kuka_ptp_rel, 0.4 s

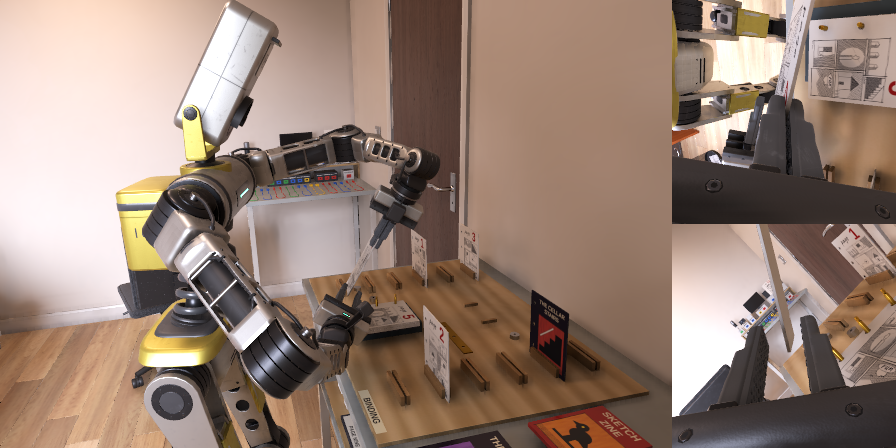R joints 53 42 -108 108 -129 -39 -152, 323 35 147, 20 96 19, 85 -7 -53, 26. L joints 101 20 -100 82 -56 105 -31, 387 85 250, -49 11 -86, 86 -5 -50, 1. Torso joints 465. Base. Camera 340 -994 604, -4 96 -27, 100 2 -5

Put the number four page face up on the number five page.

R: PTP_REL {A1 -0.01, A2 -0.90, A3 0.68, A4 -0.06, A5 0.83, A6 0.90, A7 -0.44}
L: PTP_REL {A1 0.00, A2 -3.39, A3 -0.26, A4 -4.80, A5 1.71, A6 1.34, A7 -2.31}
L: GRIP(0.0)
SET_torso({t1 -1.3})
